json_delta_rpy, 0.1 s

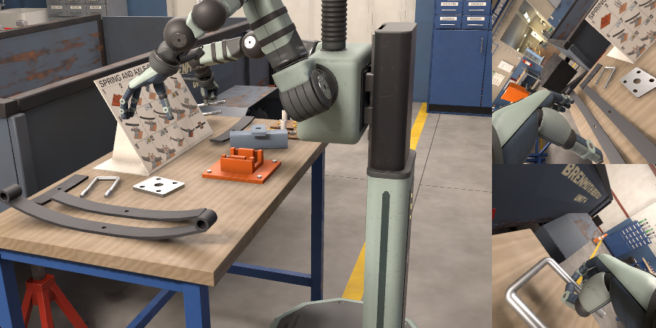R 617 -445 845, -1 0 -100, 10 -100 0, 0, tips 16 31 90, 15 48 91, 5 38 53, -8 36 47. L 371 423 1057, 0 0 -100, -100 0 0, 81, tips 13 10 103, 18 -89 104, 3 -89 105, -11 -90 102. Base. Camera -269 1532 1388, 33 -88 -34, -94 -34 -3

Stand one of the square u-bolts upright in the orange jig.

{"right": {"position": {"x": -3.2, "y": -1.1, "z": 6.8}, "rotation": {"roll": -0.1, "pitch": 0.3, "yaw": 5.5}, "grip": 0.01}, "left": {"position": {"x": -0.4, "y": 0.0, "z": 0.1}}}
